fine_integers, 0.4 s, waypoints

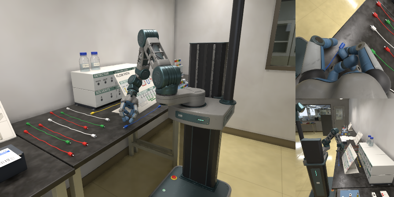R 292 -297 833, 66 23 -72, 5 -97 -26, 10, tips 0 -41 157, 6 0 150, 0 -12 139, 23 0 99. Base. Camera 1008 367 1250, -78 -55 -29, -57 82 -2
29225,-29667,83290,-26917,622,-10248,977,0,-4113,15744,582,0,14974,0,-1237,13876,2349,0,9854,0,0,0

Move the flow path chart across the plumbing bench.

29929,-29331,80716,-26894,514,-10223,1699,0,-4146,15762,-796,0,13924,0,-448,14585,2346,0,9898,-6,0,4
